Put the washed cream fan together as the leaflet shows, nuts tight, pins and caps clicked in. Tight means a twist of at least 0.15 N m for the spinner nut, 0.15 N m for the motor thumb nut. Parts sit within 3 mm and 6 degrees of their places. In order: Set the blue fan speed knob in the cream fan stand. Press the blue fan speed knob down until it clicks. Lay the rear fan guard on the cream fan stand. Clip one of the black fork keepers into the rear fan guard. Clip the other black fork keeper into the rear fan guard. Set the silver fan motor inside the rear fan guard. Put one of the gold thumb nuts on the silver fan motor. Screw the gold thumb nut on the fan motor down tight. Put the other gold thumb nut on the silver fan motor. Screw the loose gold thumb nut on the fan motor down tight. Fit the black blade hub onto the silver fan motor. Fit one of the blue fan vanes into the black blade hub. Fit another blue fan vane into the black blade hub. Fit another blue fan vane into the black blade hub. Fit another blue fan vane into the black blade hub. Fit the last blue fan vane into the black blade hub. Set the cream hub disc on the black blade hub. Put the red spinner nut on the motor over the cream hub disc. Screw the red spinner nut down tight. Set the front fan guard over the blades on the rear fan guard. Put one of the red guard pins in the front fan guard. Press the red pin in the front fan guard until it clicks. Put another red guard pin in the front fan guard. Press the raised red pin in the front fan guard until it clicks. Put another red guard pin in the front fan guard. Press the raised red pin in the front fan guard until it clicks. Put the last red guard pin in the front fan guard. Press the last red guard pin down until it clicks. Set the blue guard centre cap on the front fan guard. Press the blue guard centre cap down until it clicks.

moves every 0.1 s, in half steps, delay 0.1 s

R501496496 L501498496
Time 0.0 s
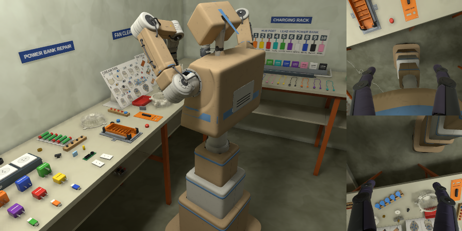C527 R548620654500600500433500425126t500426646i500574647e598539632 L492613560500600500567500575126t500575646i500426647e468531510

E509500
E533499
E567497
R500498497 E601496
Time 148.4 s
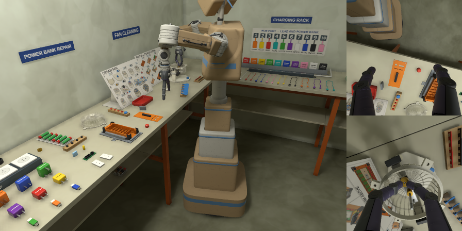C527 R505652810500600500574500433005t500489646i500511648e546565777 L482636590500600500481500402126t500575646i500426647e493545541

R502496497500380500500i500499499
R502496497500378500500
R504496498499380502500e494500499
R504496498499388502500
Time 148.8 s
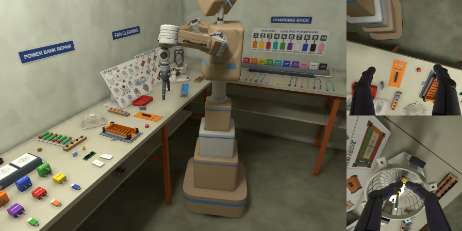C527 R505652810500600500599500514004t500489646i500510647e545562777 L482636590500600500481500402126t500575646i500426647e493545541

R504504498502428501500e497512498
R502510497502478501500
R504508498500544500500
R505506496500592500500
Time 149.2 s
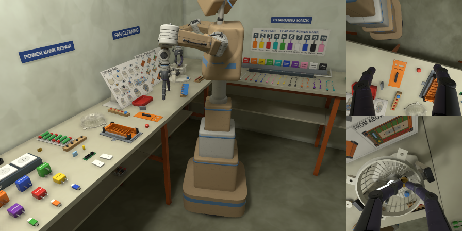C527 R505653810500600500578500562004t500490646i500510646e546563777 L482636590500600500481500402126t500575646i500426647e493545541

R504506498500618500500
R504506498498624499500i500500501
R504506498498624499500
R504506498498616499500
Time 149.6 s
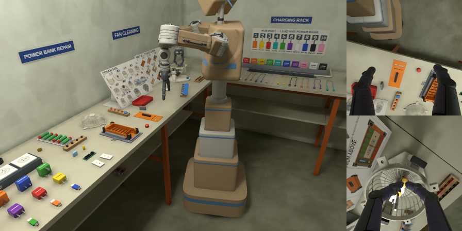C527 R505653810499600500600501504003t500490646i500510646e545566777 L482636590500600500481500402126t500575646i500426647e493545542

R504506498500576500500t500499501
Re495502497
hold
Rt500498501i500500501
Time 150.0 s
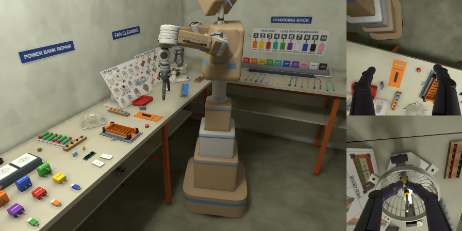C527 R505653810499600500582501443003t500490646i500510646e545567777 L482636590500600500481500402126t500575646i500426647e492545542

R504506498500510500500
R504506498499552497500e486500492
R503506499499596497500
R503506499499618497500e484502491
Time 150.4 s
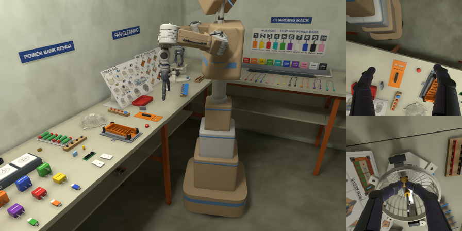C527 R505653809499600500579501438003t500490646i500510646e545567777 L482636590500600500481500402126t500575646i500426647e492545542

R503504499500614500500i500501501
R503498499500576500500
R503492499500526500500t500497501
R504492498500460500500t500499500e500482500
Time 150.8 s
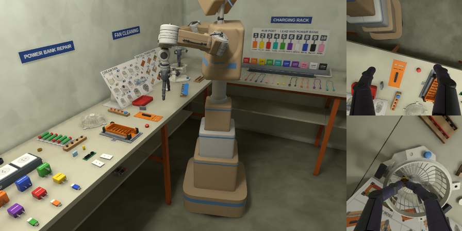C527 R505653810500600500515500401003t500490646i500510647e544567776 L482636589500600500481500402126t500575646i500426647e492545542

R505492496500410500500t500501499e500480500
R506494494500384500500i500499499e497486501
R503496495500382500500t500501500e494492499
R502496497499378502500
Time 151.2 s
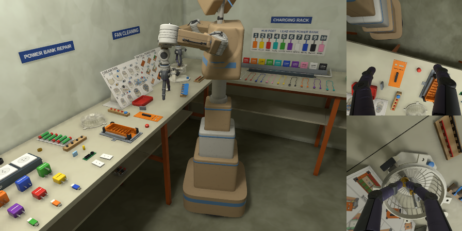C527 R505652810501600500557499418005t500489646i500511647e544564777 L482636590500600500481500402126t500575646i500426647e492545542

R502496497499378502500e495500497
R502494497499380502500
R504496498500380500500e492504498
R502496497500378500500
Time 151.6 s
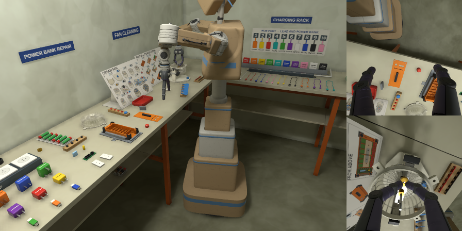C527 R505652810501600499600499491004t500489646i500510646e545562777 L482636590500600500481500402126t500575646i500426647e492545542

R503498495499388502500e495502497
R503502495499428502500
R504510498502480501500
R504508498502542501500
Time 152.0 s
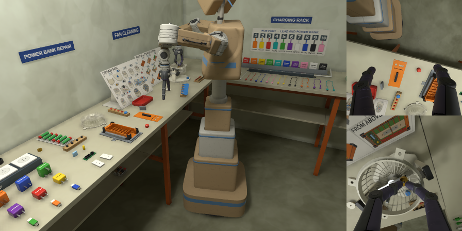C527 R505652810501600499580500560004t500489646i500510646e545562777 L482636590500600500481500402126t500575646i500426647e492544542

R504506498500592500500
R504506500501618498500
R504506500501622498500
R504506500501624498500i500500501
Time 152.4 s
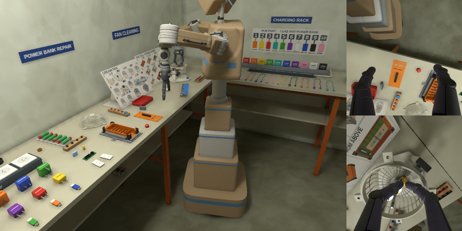C527 R505653809500600500597500525003t500490646i500510646e544564777 L482636589500600500481500402126t500575646i500426647e492545542

R504506500500624500500t500498501
R504506500501624498500e490508494
R505506499501622498500
R505506499501624498500t500497501
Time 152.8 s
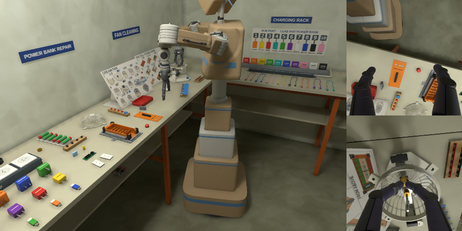C527 R505653809500600500575500434003t500491645i500510646e543567776 L482636589500600500481500402126t500575646i500426647e492545542

R504504500500618500500e493506496
R504498500500574500500
R504492500500522500500
R504490498500460500500t500499501
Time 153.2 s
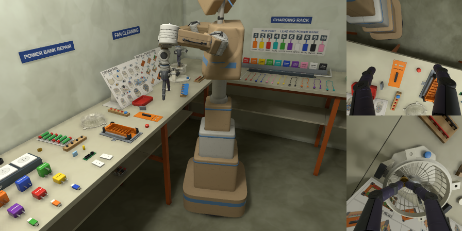C527 R505653810500600500511500401004t500489646i500510647e543567776 L482636590500600500481500402126t500575646i500426647e492545542

R505492496500410500500t500501500
R505494496500384500500
R503494495499382502500
R503496495499382502500
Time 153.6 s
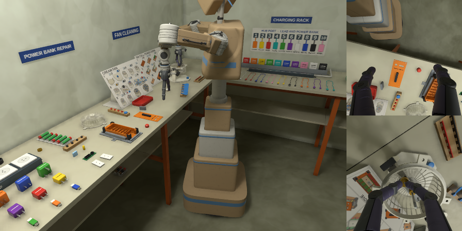C527 R505652810501600500559499419005t500489647i500510647e544565777 L482636590500600500481500402126t500575646i500426647e492545542

R504496498500380500500
R504496498502380501500e497498498
R502496497499378502500
R502498497499380502500e495504497
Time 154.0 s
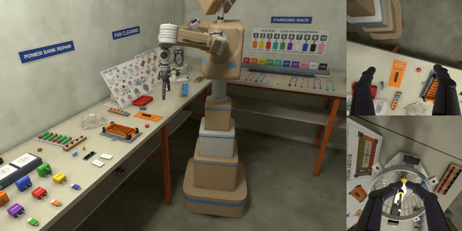C527 R505652810501600500600499492004t500489646i500510647e545562777 L482636590500600500481500402126t500575646i500426647e492544542

R502498497500386500500
R505502496500430500500
R502506497500480500500
R502508497502544501500
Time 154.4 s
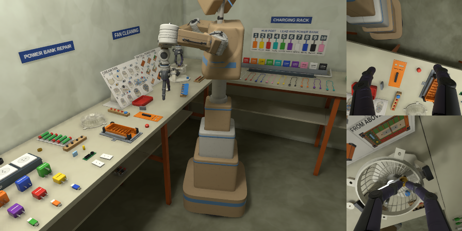C527 R505652810501600500579500561004t500489646i500510647e545562777 L482636590500600500481500402126t500575646i500426647e492545542

R504506498502594501500
R504506498500616500500
R503506499500620500500i500499500
R503506499500624500500
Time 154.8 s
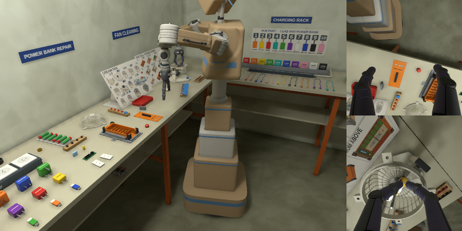C527 R505653810500600500599500514004t500489646i500510647e544564777 L482636590500600500481500402126t500575646i500426647e492545542

R504506498500624500500
R504506498500622500500e491514495
R502506497500624500500i500499500e493510496
R501506498500622500500e493504496
